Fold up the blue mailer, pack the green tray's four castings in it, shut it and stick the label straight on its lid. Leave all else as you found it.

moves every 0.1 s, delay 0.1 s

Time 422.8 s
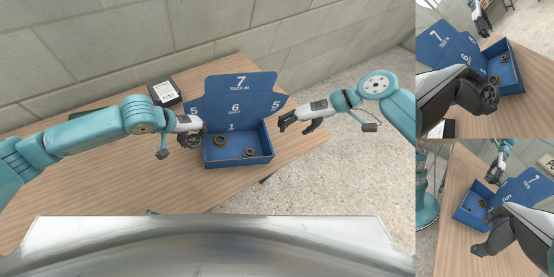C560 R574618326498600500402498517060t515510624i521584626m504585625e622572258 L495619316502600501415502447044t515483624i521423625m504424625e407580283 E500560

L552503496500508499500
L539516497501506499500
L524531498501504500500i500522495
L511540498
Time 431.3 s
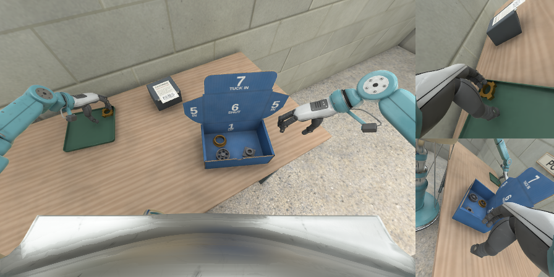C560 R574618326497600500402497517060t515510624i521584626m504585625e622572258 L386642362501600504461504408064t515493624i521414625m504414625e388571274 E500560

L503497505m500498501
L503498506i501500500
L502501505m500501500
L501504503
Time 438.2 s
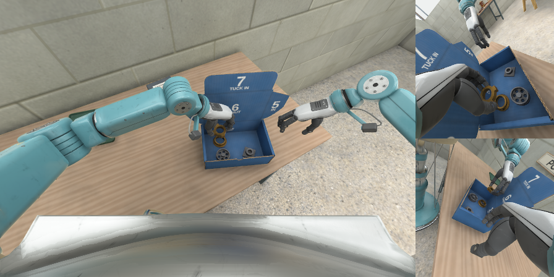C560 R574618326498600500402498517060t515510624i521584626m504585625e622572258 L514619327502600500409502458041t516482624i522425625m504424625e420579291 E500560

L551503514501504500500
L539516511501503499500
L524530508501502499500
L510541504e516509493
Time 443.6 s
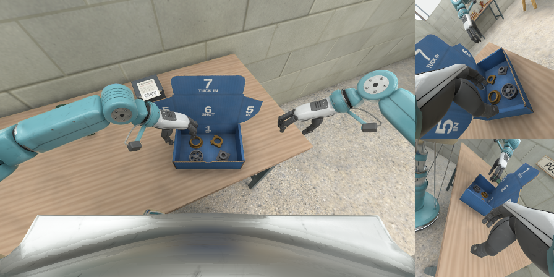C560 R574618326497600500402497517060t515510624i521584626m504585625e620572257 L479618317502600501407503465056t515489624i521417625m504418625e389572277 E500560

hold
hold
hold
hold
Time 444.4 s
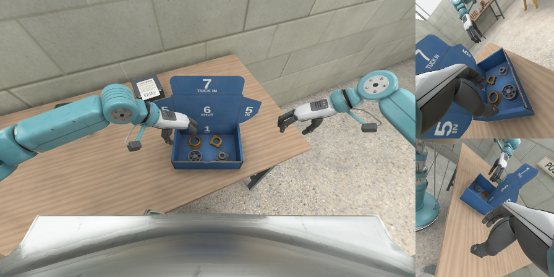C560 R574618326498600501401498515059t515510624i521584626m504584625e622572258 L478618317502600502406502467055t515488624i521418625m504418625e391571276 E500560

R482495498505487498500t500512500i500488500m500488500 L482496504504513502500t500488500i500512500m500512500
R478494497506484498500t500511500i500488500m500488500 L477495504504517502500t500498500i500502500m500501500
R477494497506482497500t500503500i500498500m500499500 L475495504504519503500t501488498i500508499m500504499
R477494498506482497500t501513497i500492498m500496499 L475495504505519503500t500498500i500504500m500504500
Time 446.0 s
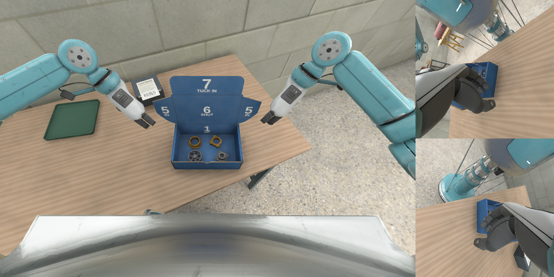C560 R555607335501593536434528431029t515525624i521569625m504569625e607571281 L447608330499595531423479561029t515475624i521431625m504431625e386559279 E500560

R503495511505488496500 L495493516507517506500
R502496508503491497500 L495493515507516506500
L496495512505512505500
R501500501501499499500 L498497508503508503500
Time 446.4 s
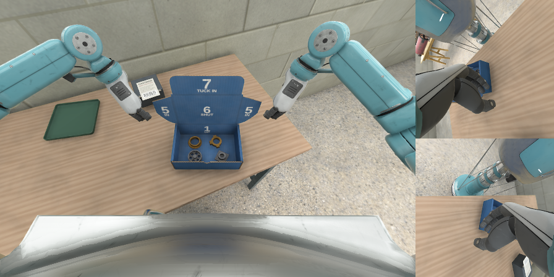C560 R556605340500591542447535423029t515525624i521569625m504569625e605568285 L445605338499591541443466575029t515475624i521431625m504431625e390556285 E500560

L499498504502504502500
R500500500500500500500
hold
hold
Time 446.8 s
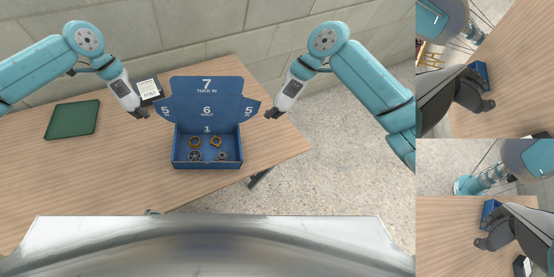C560 R556605340500591542447536423029t515525624i521569625m504569625e605568285 L444605339499591542447464577029t515475624i521431625m504431625e391556285 E500560

hold
R489500500 L511501501
R477500500 L523501501500501500500e511500510
R469500500 L531500501e516500514
R467500500 L533499500500500499500e517501513
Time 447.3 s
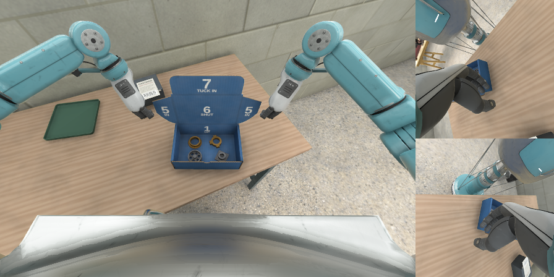C560 R551605340500591542447536423029t515525624i521569625m504569625e602569287 L449605339499591542447464577029t515475624i521431625m504431625e393556287 E500560

R471500500500502501500 L530500499500498498500
R477500499500505502500 L523500500500495498500
R486499499500510505500 L514499499500491496500
R494499499500513506500 L507499499500487494500
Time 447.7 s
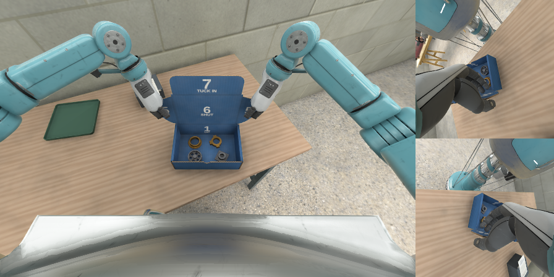C560 R539605339500591542445535425029t515525624i521569625m504569625e595570290 L461605339500591542444465575029t515475624i521431625m504431625e399557292 E500560

R498499499500513506500 L503499499500487493500
R498499499500511506500 L502499499500488494500
R498499499500512506500 L501499499500487494500
R498499499500515507500 L501499499500486493500
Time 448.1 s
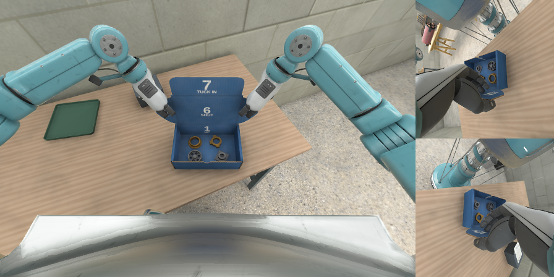C560 R537605339500591542429530436030t515524624i521569625m504569625e597573288 L463605339500591542429470564029t515476624i521431625m504431625e397559289 E500560

R498499498501517508500 L502499498500484492500
R498499496501518508500 L502499496500483492500
R498499495500518508500m499499499 L502499495500482492500
R498499495500518509500m499498499 L502498495501482491500t502499500
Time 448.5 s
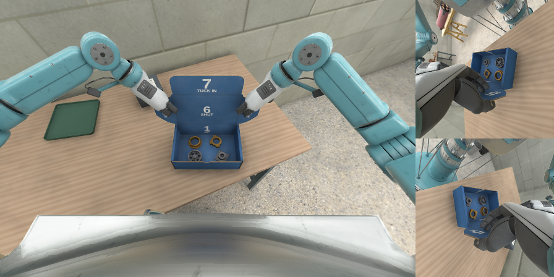C560 R536604338500591542412520457031t514524624i521569625m505571626e601577281 L464604337500591542412480543031t514476624i521431625m504429625e391561283 E500560

R498499495500518509500 L502498495501482491500m500502500
R498498494501518508500m499497499 L503499494500482491500t503499500
R497498495501518508500t503501500m499496499 L503499495500482492500m499504499
R497498495500518509500 L503498495500482492500t504499500m499504499
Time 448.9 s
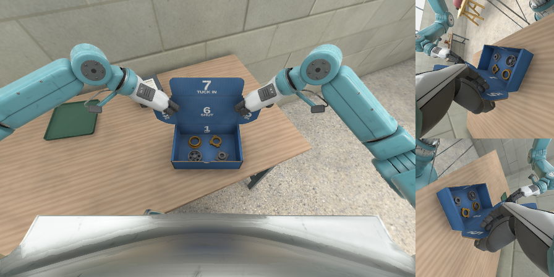C560 R536604335500591542403510478032t513524624i521569625m504572626e604580276 L465604335500591542403490521031t513476624i521431625m505429626e388563279 E500560

R497498496500518509500t503502500m499495499 L503498495500482491500
R496499496501518508500t503502500 L504498495500482491500t504498500m499504499
R496498496501518508500m499495499 L504498495501482492500
R496498496500518508500t503501500 L504499496501481492500m500504498
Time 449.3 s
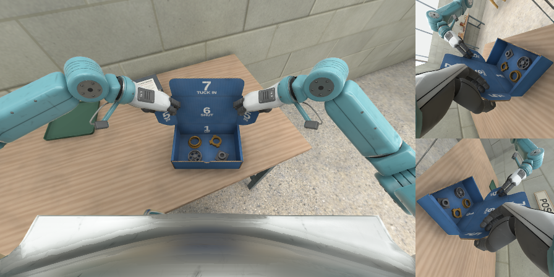C560 R534603333500591542400497507030t514524624i521569625m504570626e606585268 L467603333500591542400504492030t515476624i521431625m504430626e384566272 E500560

R495498496500518509500t503501500m500495499 L505499496500481491500m500504498
R495498496501518508500t503501500m500495498 L505498497500482491500
R495498497501518508500t503501500m500495498 L505498497500483492500m500504499
R495498497501516507500 L505499497501485493500t501499500
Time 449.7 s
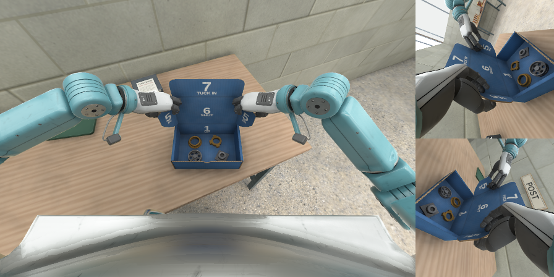C560 R532602332500591542405486529030t515524624i521569625m504569626e604589263 L469602331500591542406514470029t516475624i521431625m504431625e384569269 E500560

R495499496501507504500 L505501495506494496500
R495500496501497500500 L504504493511505500500
R495500495501491498500m500498500 L504507492514511502500
R494500495501489498500t501503499m500502501 L505508493515513502500m500498501
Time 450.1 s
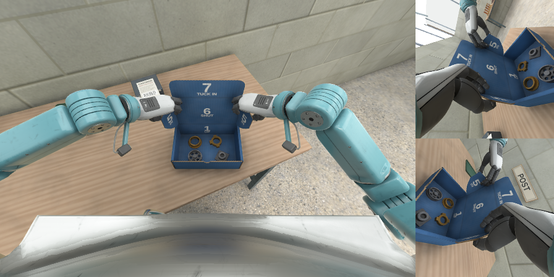C560 R530602330499590543409481537029t517523625i521569625m504565624e603592261 L471603330502586552409523466028t516476624i521431625m504434624e384574263 E500560

R494500494501489498500t500503499m500504501 L505508492514513502500m500497501
R494499495501490498500t500504499 L504507492514513502500
R494499495501490498500 L504507492515513502500t501498500
R494500495501489498500t500505499 L504508493515513503500m500499500
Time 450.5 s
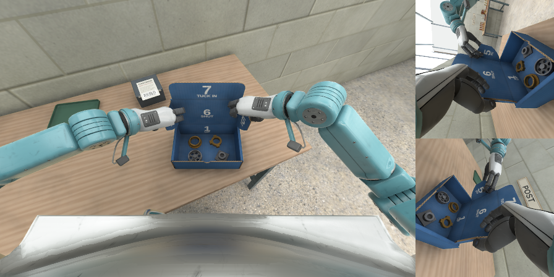C560 R527602328495590544404483523032t516522624i521569625m504569625e604590263 L473605327511573567404525489030t515476625i521431625m504431625e381573258 E500560

R495500495501490498500 L504508493514512503500
R495500496501491498500t500506499 L504508494514512502500t502497500
R496499496501492498500t500506499 L503507494514512502500
R496499496501493498500t500506499 L503507494513512502500t502496500
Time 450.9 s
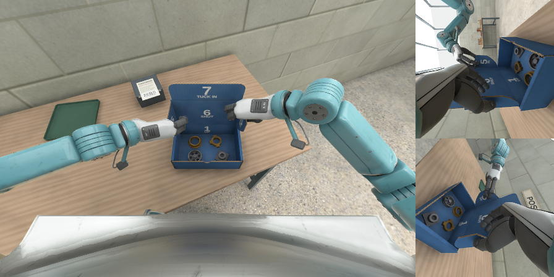C560 R525602326491589545401486508031t516523624i521569625m504569625e605588265 L475608325522558578403521512031t515477625i521431625m504431625e379572256 E500560

R497500497500495499500 L503505496510509502500
R498500499500497499500 L502504497507506501500t502496499
Rt500505500 Lt502496499
R499500499500499500500 L500501499501501500500
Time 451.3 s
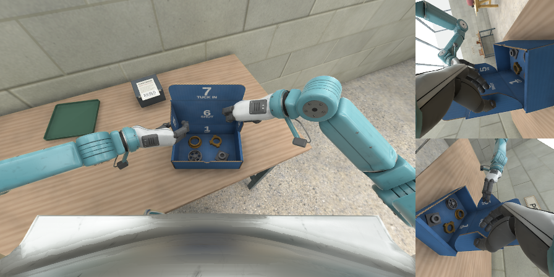C560 R524602325490589545401488502029t515524624i521569625m504569625e605587266 L476609323530548582405516526030t515476625i521431625m504431625e378571256 E500560

hold
R500500500
hold
Ri500497500m500498500 Lt501498499i500502500m500503500
Rt500501500i500495500m500495500 Lt500499500i500505500m500505500
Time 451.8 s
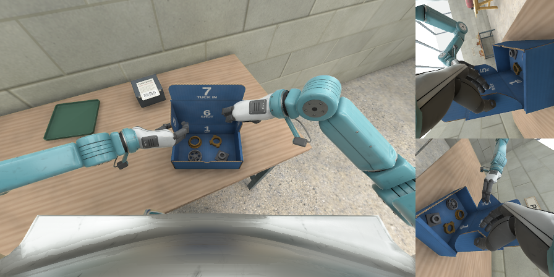C560 R524602325489589545401488501028t515526625i521569625m504569625e605587266 L476609323531547583405516526029t515476625i521431625m504431625e378571256 E500560

Ri500495500 Lm500505500
Ri500495500m500495500 Lt500499500i500505500m500505500
Ri500495500m500495500 Lt500499500i500505500m500505500
Ri500495500m500495500 Li500505500m500505500
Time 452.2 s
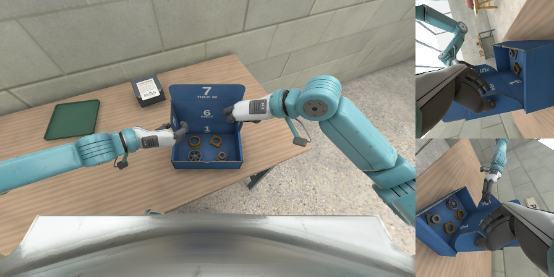C560 R524602325489589545401488501024t515525625i521563626m504564625e605587266 L476609323531547583405516526025t515477625i521436625m504436625e378571256 E500560

Ri500494500m500495500 Li500505500m500505500
Ri500494500m500495500 Li500505500m500505500
Ri500494500m500495500 Li500505500m500505500
Ri500494499m500495500 Li500505500m500505500
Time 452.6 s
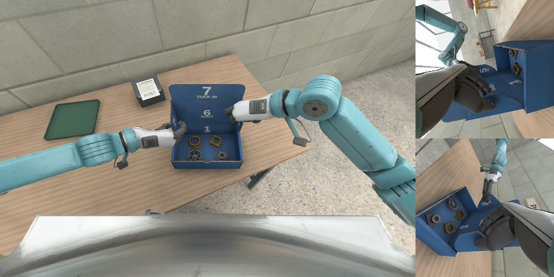C560 R524602325489589545401488501017t515525625i521556626m504557625e605587266 L476609323531547583405516526019t515477625i521443626m504443625e378571256 E500560

Rm500495500 Li500506500m500505500
Rt501507499m501500500 Lt501492499i500502499m500501499
Rt502517496i499493497m501498498 Lt502482496i499507496m500502498
Rt503528491i499486494m501495496 Lt503472491i499512493m500505496
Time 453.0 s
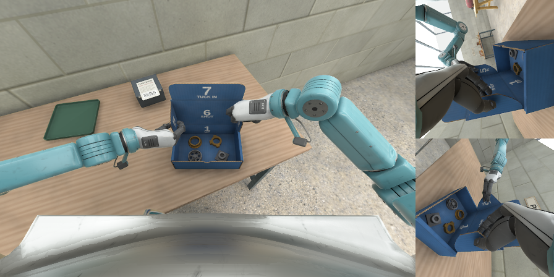C560 R524602325489589545401488501011t515526625i521551625m504553625e605587266 L476609323530547583405516526012t515475625i521449625m504448625e378571256 E500560

Rt504532487i499483491m500492495 Lt503469488i499515492m501508496
Rt503527488
Rt502527488i497482491m500495498 Lt502475490i499517492m500506498
Li499518491m500507497
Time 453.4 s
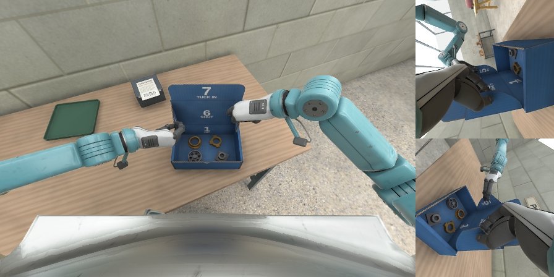C560 R524602325490589545401488501000t516535623i520548624m504548621e605587266 L476609323530548583405516526000t516465622i520451623m505451623e378571256 E500560

Ri499481490 Lt503474490i499519491m500508497
Rt503527488 Lt503473489
hold
R499500499
R500502496503500500500 L501503499503500500500
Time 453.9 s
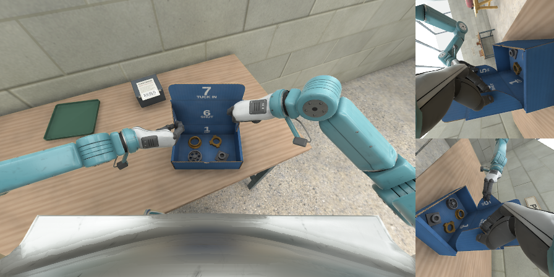C560 R524602325490589545401488501000t515535623i520547624m504547622e605587266 L476609323530548583405516526000t516465623i520452624m504453624e378571256 E500560

R501505493506500500500 L500506497507500500500
R501509490509499500500 L499509494511500500500
R501511488511499500500 L499512493514500500500
R501514486512499500500e506509470 L499514493515500500500
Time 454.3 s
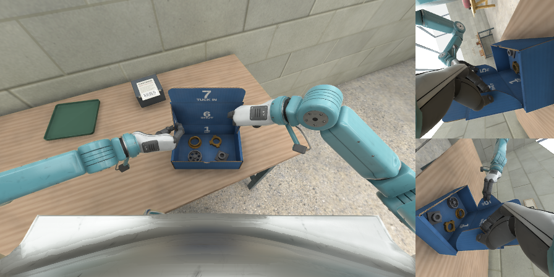C560 R525604323489584553401487500000t515535623i520547624m504547622e608589259 L476611321530538587405513528000t516465623i520452624m504452624e380578248 E500560

R500516487513500500500 L499515493516500500500
R501517487514500500500 L499515493517500500500
R502517488514500500500 L498516493516499500500
R502518489513500500500 L498515494515499501500
